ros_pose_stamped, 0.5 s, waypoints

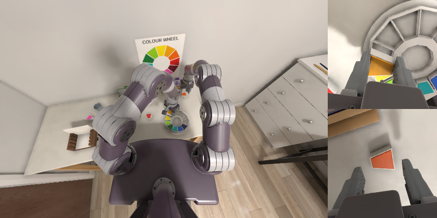R 570 -170 854, 0 0 -100, 10 -100 0, 60. L 381 -52 861, 0 0 -100, -70 -71 0, 38. Base. Head 0 60. Camera 10 -1 1560, 49 0 -87, 0 -100 0
right_pose: {position: {x: 0.5698, y: -0.1696, z: 0.8539}, orientation: {x: -0.999, y: -0.049, z: 0.002, w: 0.001}}
right_gripper: {position: 0.0599}
left_pose: {position: {x: 0.3814, y: -0.0521, z: 0.8614}, orientation: {x: -0.926, y: 0.378, z: -0.002, w: 0.000}}
left_gripper: {position: 0.0379}
base: {forward: 0.0000, left: 0.0000, turn_left: 0.000}
head: {pan: -0.001, tilt: 1.051}

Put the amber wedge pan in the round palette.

right_pose: {position: {x: 0.5711, y: -0.1688, z: 0.8512}, orientation: {x: -0.999, y: -0.049, z: 0.002, w: 0.001}}
left_pose: {position: {x: 0.3812, y: -0.0512, z: 0.8576}, orientation: {x: -0.926, y: 0.378, z: -0.003, w: 0.000}}
left_gripper: {position: 0.0321}
base: {forward: -0.0003, left: 0.0002, turn_left: 0.000}
